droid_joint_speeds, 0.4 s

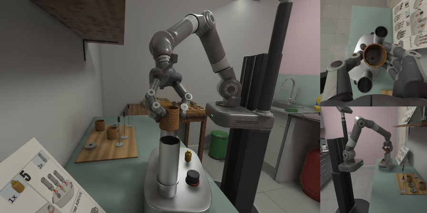R joints 10 25 56 107 7 49 0, 423 451 291, -14 59 -79, 97 25 2, 54, tips 0 -37 175, 30 32 177, 0 40 178, -30 33 177. Torso joints 742. Base. Camera 446 896 419, 2 -97 -24, -100 -3 4

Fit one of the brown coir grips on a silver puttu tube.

[-0.07, 0.15, -0.07, 0.11, 0.02, -0.25, 0.00, 0.74, 0.000, -0.004, 0.004, 0.000, 0.003, 0.001, 0.000, -0.004, -0.001, 0.000, 0.001, 0.000, 0.000, 0.000, 0.000, 0.000]
